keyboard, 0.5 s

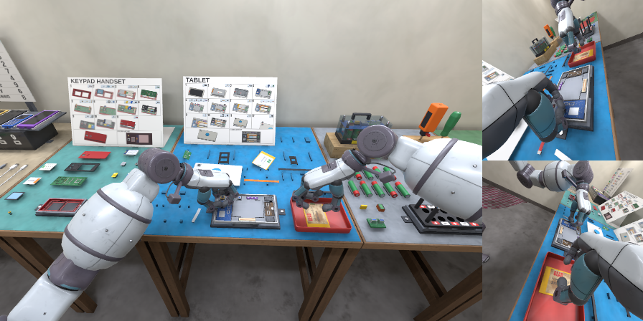R 221 512 439, -1 99 -12, -98 1 20, 20, tips 24 30 133, 25 87 135, 8 54 93. L -60 540 476, 16 99 3, -87 15 -47, 0, tips 24 -50 128, 30 -66 134, 9 -56 79. Base. Camera 556, 0 60 80, 100 0 0

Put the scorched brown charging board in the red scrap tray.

R> a29 f1 w6 i1 e20 l1 x17 thumb 0 9 0 index 1 -7 0
